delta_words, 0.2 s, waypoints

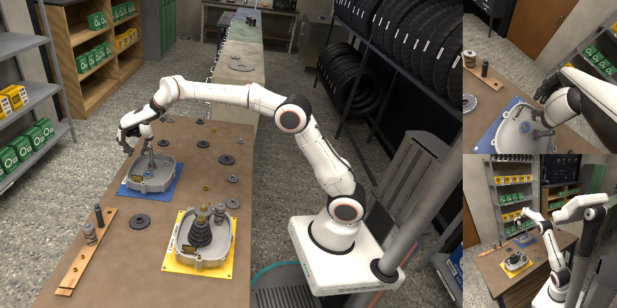R -298 653 913, -3 100 0, -100 -3 -2, 26, tips 21 43 176, 33 89 178, 9 90 178, -14 57 94, -31 56 85. Base. Camera 839, 6 57 82, 100 -10 0

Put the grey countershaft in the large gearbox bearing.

R left 15 down 4 near 48 tipaway 0t500499500i500500500m500501500r500499500l500500500 B500500500
